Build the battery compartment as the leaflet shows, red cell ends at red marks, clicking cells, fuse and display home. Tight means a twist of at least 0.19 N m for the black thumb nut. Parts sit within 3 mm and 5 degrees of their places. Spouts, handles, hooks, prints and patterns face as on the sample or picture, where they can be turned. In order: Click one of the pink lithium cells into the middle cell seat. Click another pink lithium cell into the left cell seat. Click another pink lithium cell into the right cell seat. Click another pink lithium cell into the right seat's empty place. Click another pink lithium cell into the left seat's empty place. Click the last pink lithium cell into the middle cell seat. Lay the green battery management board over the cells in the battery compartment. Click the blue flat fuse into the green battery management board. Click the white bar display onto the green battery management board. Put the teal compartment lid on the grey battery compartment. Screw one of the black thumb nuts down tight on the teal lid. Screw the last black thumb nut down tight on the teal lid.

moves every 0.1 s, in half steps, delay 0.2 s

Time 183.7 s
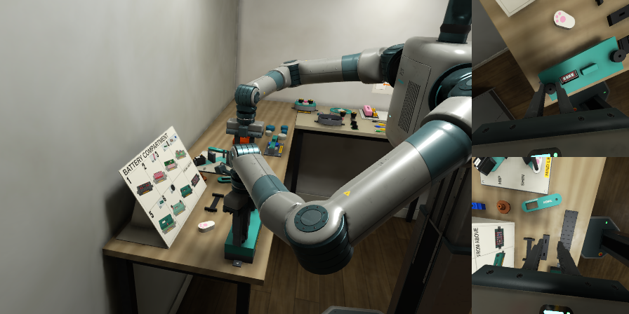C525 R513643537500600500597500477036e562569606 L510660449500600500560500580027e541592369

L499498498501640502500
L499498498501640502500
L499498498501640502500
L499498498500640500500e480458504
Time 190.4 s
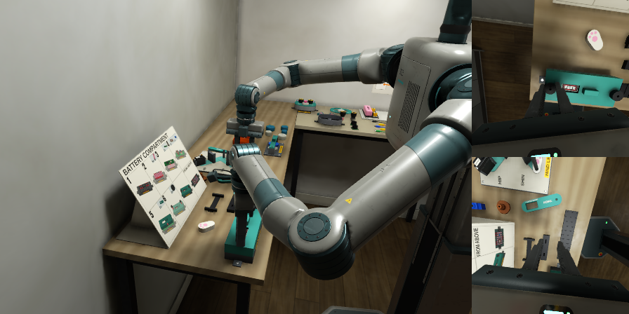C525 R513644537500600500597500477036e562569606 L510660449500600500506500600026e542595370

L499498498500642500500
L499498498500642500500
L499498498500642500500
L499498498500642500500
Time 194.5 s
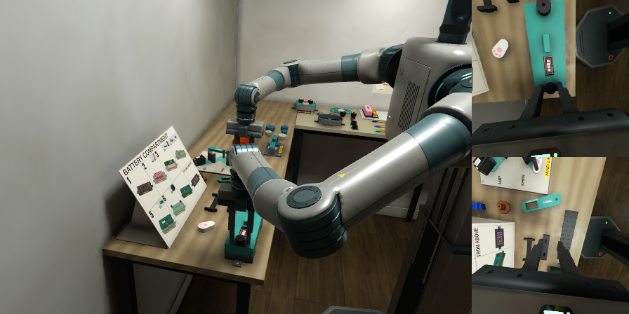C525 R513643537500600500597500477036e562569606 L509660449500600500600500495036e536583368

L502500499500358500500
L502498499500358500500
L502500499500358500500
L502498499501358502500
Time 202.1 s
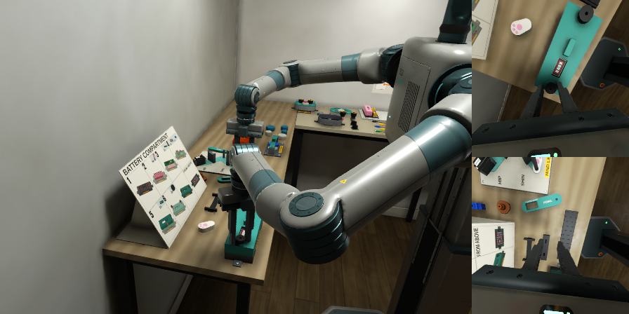C525 R513644537500600500597500477036e562569606 L510660448500600500591500542037e538586368

L502500499501358502500
L502500499501358502500
L502498499501360502500
L502498499500360500500
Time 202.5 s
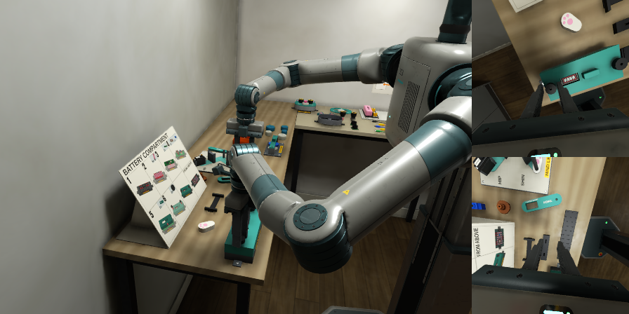C525 R513644537500600500597500477036e562569606 L509660448500600500533500594037e541592369

L502498499500358500500
L502500499500358500500
L502498499500358500500
L502498499500358500500
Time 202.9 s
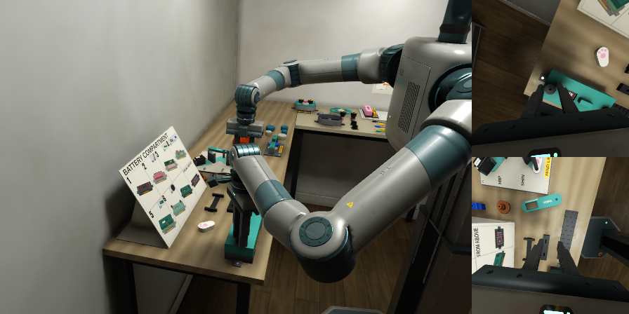C525 R513644537500600500597500477036e562569606 L509660449500600500456500590037e544599371

L501498498500366500500
L503500497500404500500
L504500499500446500500
hold
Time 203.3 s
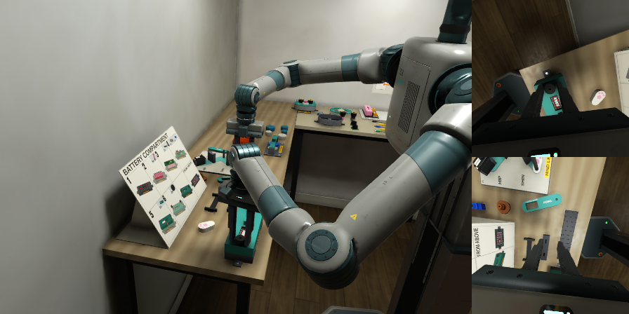C525 R513644537500600500597500477036e562569606 L509660449500600500405500532037e549607374

L502498499498492501464
hold
hold
hold
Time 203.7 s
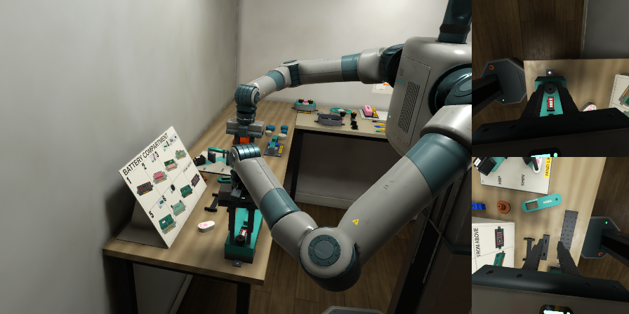C525 R513644537500600500597500477036e562569606 L510660449500600500400500509028e550609375

hold
hold
L499498498501546502500
L499498498501590502500
L499498498501624502500
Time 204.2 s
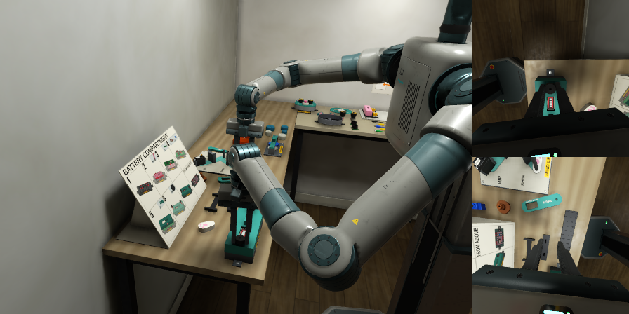C525 R513644537500600500597500477036e562569606 L510660449501600500400501508027e550609376

L499498498501636502500
L500498500501640502500
L500498500501642502500
L500498500501642502500
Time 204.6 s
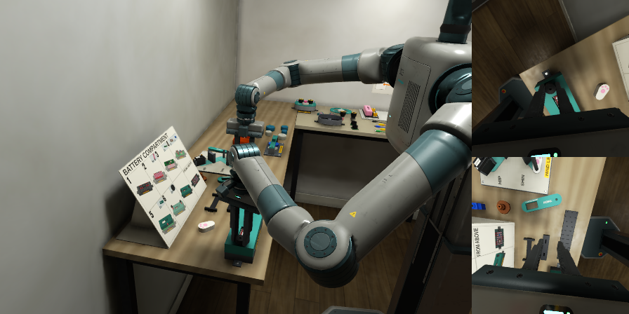C525 R513643537500600500597500477036e562569606 L510660449501600500420501561027e547604373

L500498500501644502500
L500498500501644502500
L499498498501644502500
L499498498502642499500
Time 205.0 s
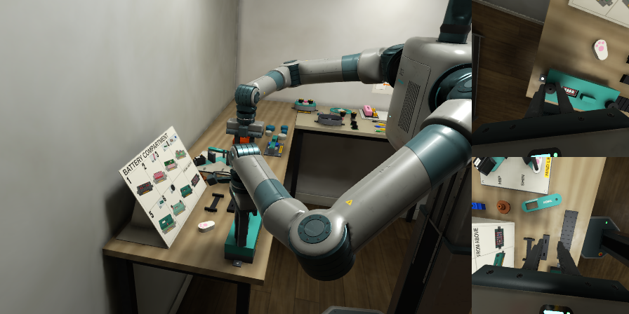C525 R513644537500600500597500477036e562569606 L510660449500600499487501599027e543597371

L499498498500642500500
L499498498500642500500
L499498498500642500500
L499498498500644500500e480456497
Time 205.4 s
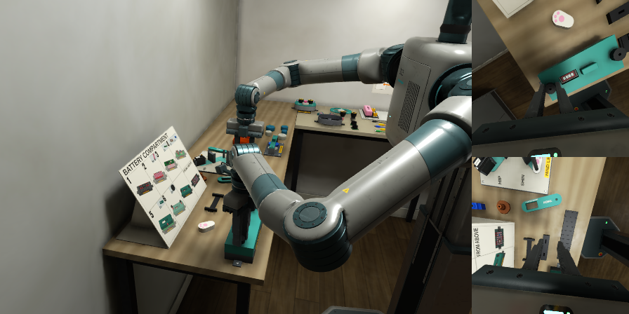C525 R513643537500600500597500477036e562569606 L510660449500600499562501579027e540590369

L499498498500644500500
L499498498500644500500
L499498498500642500500
L499498498500642500500
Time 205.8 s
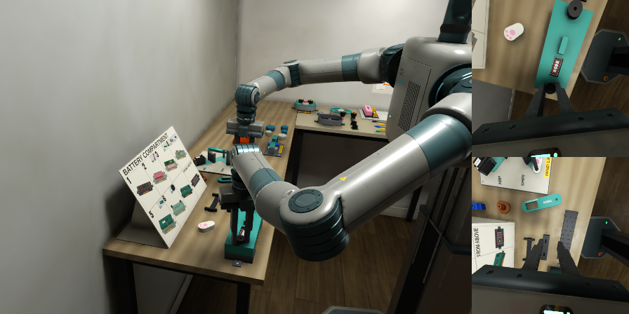C525 R513643537500600500597500477036e562569606 L510660449499600500599501511027e537583368

L499498498500642500500
L499498498498644501500
L499496498498644501500
L499496498498642501500
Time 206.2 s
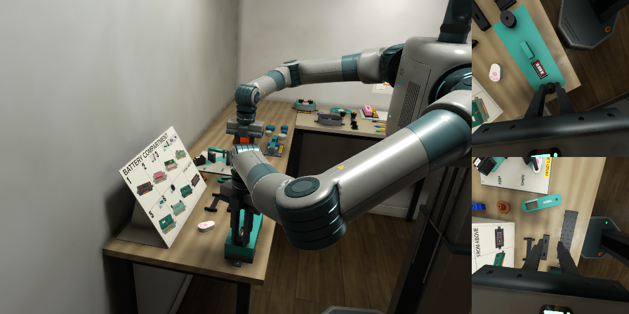C525 R513643537500600500597500477036e562569606 L510660449499600500577501436027e535578368

L499496498498642501500
L499496498498642501500
L499496498498644501500
L499496498498644501500
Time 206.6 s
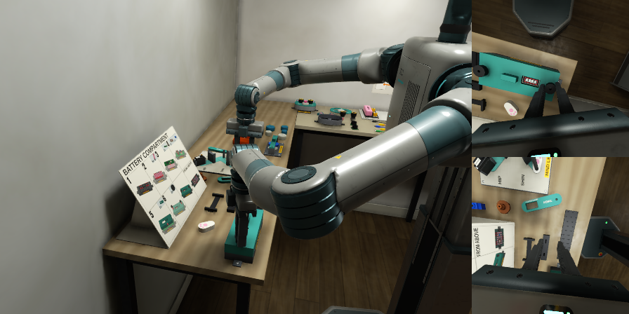C525 R513644537500600500597500477036e562569606 L510660449500600501509501400027e533573369

L499496498498636501510
L499496498499598502500
L502498499498556501500
hold
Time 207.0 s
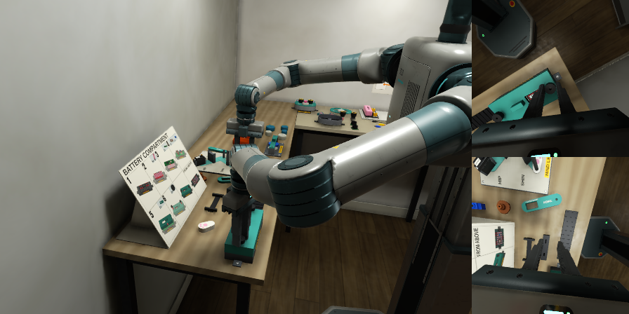C525 R513643537500600500597500477036e562569606 L510660448500600500435500424037e531568369

hold
hold
hold
hold
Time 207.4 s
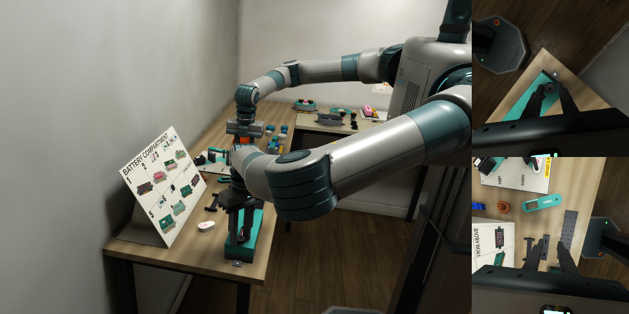C525 R513644537500600500597500477036e562569606 L509660449500600500419500442037e530567370

L502498499501456502500e500502500
L502498499501410502500
L502498499501376502500
L504498499502362499500
L504498499502358499500
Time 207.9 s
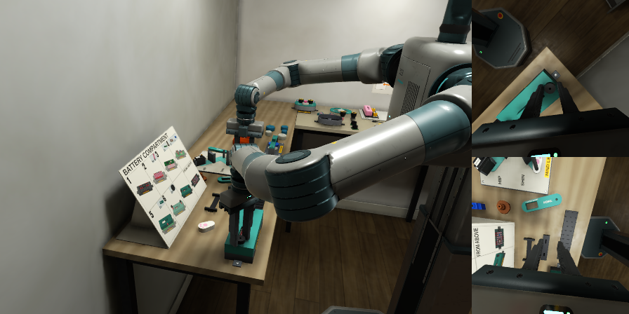C525 R513644537500600500597500477036e562569606 L509660449499600500431499427037e530567370

L501498498502356499500
L501500498500356500500
L502498499500356500500
L502500499500356500500
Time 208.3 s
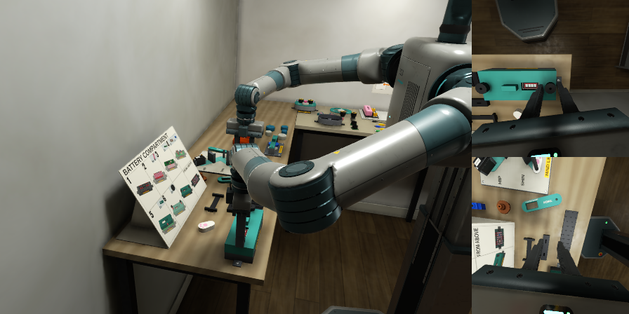C525 R513643537500600500597500477036e562569606 L510660449500600500502500400037e532572369

L502498499500358500500
L501500498500358500500
L502498499501356502500
L502498499501356502500
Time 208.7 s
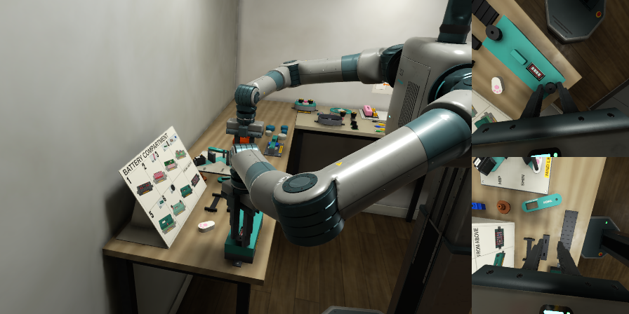C525 R513644537500600500597500477036e562569606 L510660449500600500574500433037e534578368

L502498499501356502500e511530503
L502498499500356500500
L502498499500356500500
L502498499500356500500
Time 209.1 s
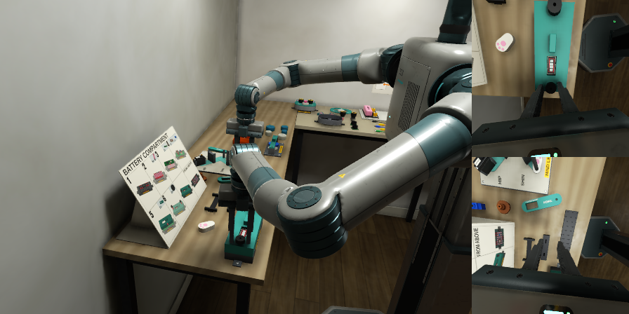C525 R513644537500600500597500477036e562569606 L510660449500600500600500507037e537583368

L502500499501358502500
L502500499501358502500
L502498499501364502500
L502498499500400500500
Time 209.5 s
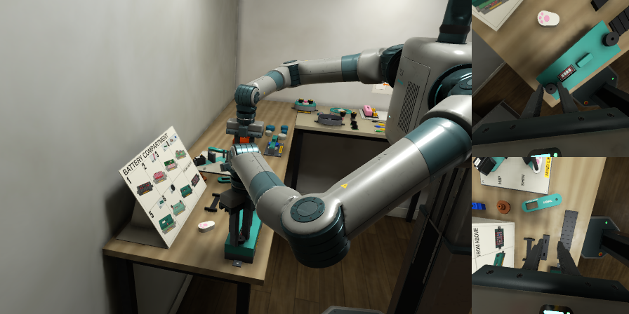C525 R513644537500600500597500477036e562569606 L509660449500600500564500577037e539589369

hold
hold
L502498499500494500463
hold
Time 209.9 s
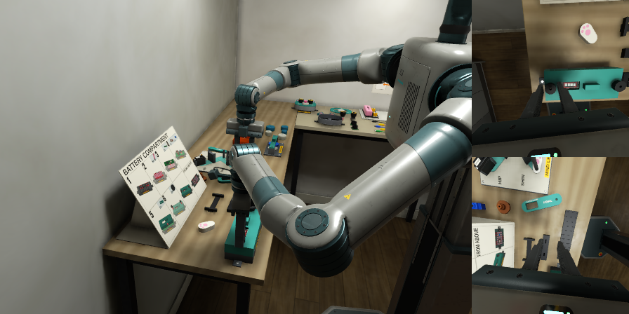C525 R513643537500600500597500477036e562569606 L509660449500600500509500600037e542594370

hold
hold
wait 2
L504498499500546500500
L504498499500592500500
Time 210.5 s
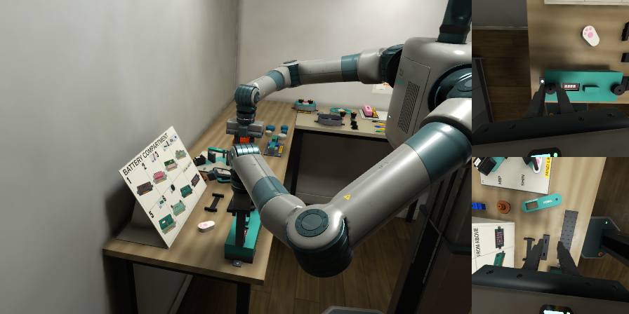C525 R513644537500600500597500477036e562569606 L509660449500600500506500600027e542594370

L504498499500628500500
L503498497500642500500
L503498497500646500500
L503498497500648500500
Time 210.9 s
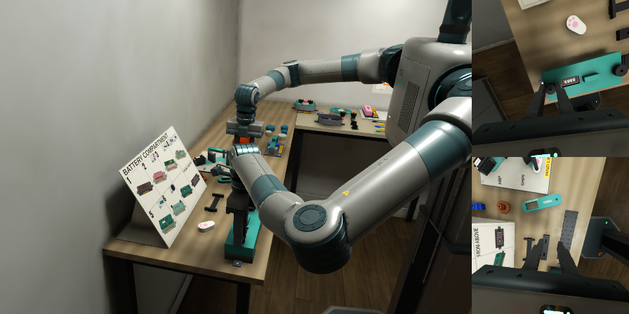C525 R513644537500600500597500477036e562569606 L509660449500600500543500590027e540591369

L503498497500648500500
L501498496500648500500
L501498496500648500500
L501498496500648500500e482458503
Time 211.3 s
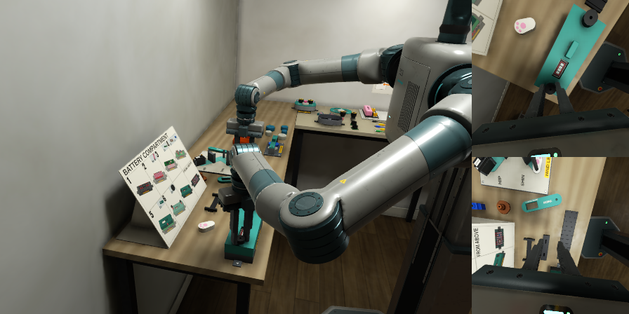C525 R513644537500600500597500477036e562569606 L510660449500600500595500530027e537585369

L499498496498648501500
L499498496498648501500
L499498496498648501500
L499498496498650501500
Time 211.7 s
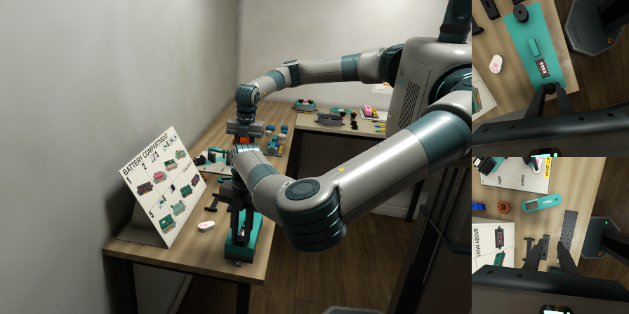C525 R513643537500600500597500477036e562569606 L510660449499600501587501450027e535579368

L497498497498650501500
L497498497498652501500
L497498497498652501500
L499498498498654501500
